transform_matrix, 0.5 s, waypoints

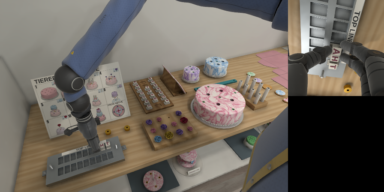R 708 21 903, 1 -2 -100, 88 -48 2, 16, tips 0 -20 176, 15 18 178, -15 19 178. Camera 244 271 1563, 46 -62 -64, -82 -57 -3
matrix: 0.481 0.877 0.010 0.708 0.877 -0.480 -0.021 0.021 -0.014 0.019 -1.000 0.903; gripper: 0.016; thumb: 0.000 -0.020 0.176; index: 0.015 0.018 0.178; middle: -0.015 0.019 0.178

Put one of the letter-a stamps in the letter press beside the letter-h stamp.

matrix: 0.479 0.878 0.008 0.708 0.878 -0.479 -0.023 0.020 -0.016 0.018 -1.000 0.893; gripper: 0.001; thumb: 0.000 -0.017 0.175; index: 0.015 0.017 0.177; middle: -0.015 0.014 0.176
